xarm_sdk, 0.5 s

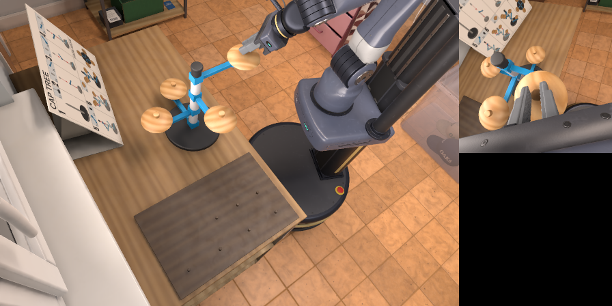R 436 -6 366, 50 -33 -80, -54 -84 0, 16. Base. Camera 707 644 1005, -21 -45 -87, -97 20 13
arm.set_servo_cartesian([435.5, -5.7, 366.1, 179.7, -36.7, -32.4])
arm.set_gripper_position(126)
base.move(0.0, 0.0, 0.0)

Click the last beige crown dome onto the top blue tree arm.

arm.set_servo_cartesian([445.8, -51.8, 359.6, 179.8, -37.4, -32.5])
arm.set_gripper_position(61)
base.move(0.0, 0.1, 0.0)
